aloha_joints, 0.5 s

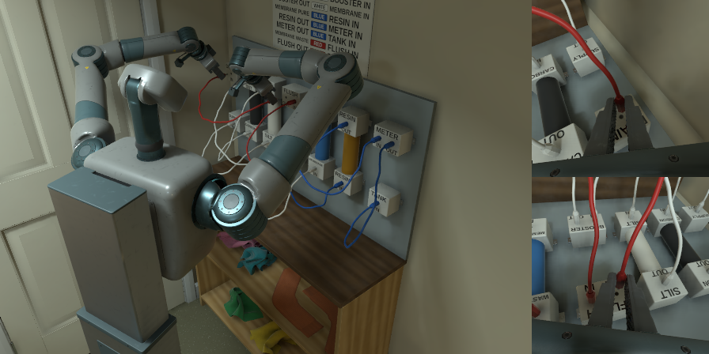R joints 123 14 -98 105 -104 80 -59, 664 33 444, 70 5 -71, 32 87 38, 14. L joints 123 48 -111 90 -101 62 -162, 804 357 437, 71 4 -71, 32 87 37, 14. Torso joints 710. Base. Camera -621 -749 1042, 72 46 -52, 52 -85 -2
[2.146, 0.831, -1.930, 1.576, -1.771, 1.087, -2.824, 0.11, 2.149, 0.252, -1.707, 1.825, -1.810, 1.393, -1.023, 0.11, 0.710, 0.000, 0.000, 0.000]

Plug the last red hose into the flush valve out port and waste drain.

[2.140, 0.814, -1.928, 1.563, -1.771, 1.086, -2.832, 0.00, 2.148, 0.253, -1.706, 1.826, -1.810, 1.392, -1.022, 0.00, 0.710, 0.000, 0.000, 0.000]
